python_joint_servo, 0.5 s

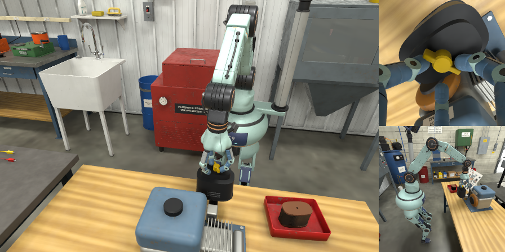R joints 1 28 88 0 57 -31, 532 -11 227, -1 0 -100, 86 50 -1, 35, tips 0 -25 147, 22 12 146, -23 13 147. Torso joints 287. Base. Camera 1132 89 740, -82 -26 -51, -30 95 1
arm.servo_j([0.019, 0.493, 1.538, -0.002, 0.998, -0.545])
arm.gripper.move(0.035)
arm.move_thumb(0.000, -0.025, 0.147)
arm.move_index(0.022, 0.012, 0.146)
arm.move_middle(-0.023, 0.013, 0.147)
torso.move(0.287)
base.move(0.000, 0.000, 0.000)

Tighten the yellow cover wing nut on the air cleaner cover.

arm.servo_j([0.033, 0.480, 1.564, 0.009, 0.984, 0.132])
arm.gripper.move(0.006)
arm.move_thumb(0.000, -0.018, 0.145)
arm.move_index(0.013, 0.007, 0.144)
arm.move_middle(-0.015, 0.008, 0.144)
